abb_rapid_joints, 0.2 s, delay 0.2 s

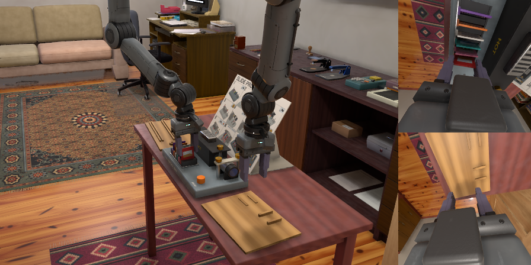R joints -1 76 -72 105 -19 -29 15, 130 -421 172, 0 0 -100, 99 -17 0, 50. L joints -2 7 -77 75 10 -66 147, 135 -52 97, 7 -1 -100, 98 -17 7, 49. Torso joints 728. Base. Camera -540 -1175 718, 50 77 -39, 84 -54 1
T_ROB_R: MoveAbsJ [-0.6,75.6,-72.0,105.4,-19.3,-29.2,14.9], vmax, fine, tool0;
T_ROB_R: g_MoveTo 50.5;
T_ROB_L: MoveAbsJ [-2.3,7.3,-76.5,75.3,10.4,-66.0,147.3], vmax, fine, tool0;
T_ROB_L: g_MoveTo 49.3;
Set_torso [728.3];
Set_base [0.0,0.0,0.0];

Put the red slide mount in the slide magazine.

T_ROB_L: MoveAbsJ [-3.6,4.0,-69.8,69.9,4.9,-65.0,145.7], vmax, fine, tool0;
T_ROB_L: g_MoveTo 46.4;
Set_base [-0.1,-0.1,0.0];
